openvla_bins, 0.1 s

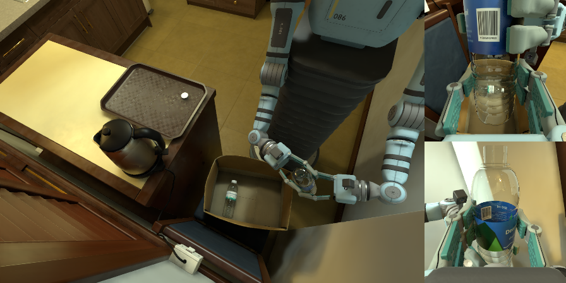R 298 126 663, 52 61 -61, -72 69 7, 56. L 323 151 720, -86 -1 52, 22 -91 35, 57. Camera 1720, -10 -42 -90

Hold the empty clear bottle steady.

128 128 128 128 128 128 115 128 128 128 128 128 128 108
